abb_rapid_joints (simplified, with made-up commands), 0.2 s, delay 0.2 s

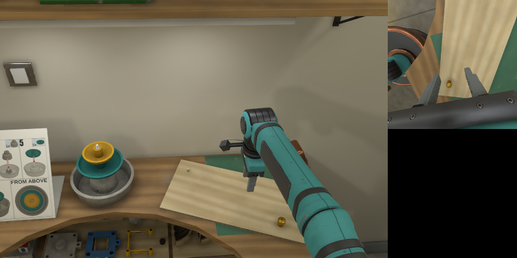R joints -29 -12 109 0 83 96, 475 228 184, 0 1 -100, 92 38 0, 50. Camera -332 165 1034, 74 22 -64, 31 -95 3
MoveAbsJ [-28.7,-11.9,109.0,0.3,82.8,96.1], v10, fine, tool0;
g_MoveTo 50.0;

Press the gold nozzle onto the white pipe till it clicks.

MoveAbsJ [-16.4,-14.7,117.7,-0.2,77.0,83.9], v300, fine, tool0;
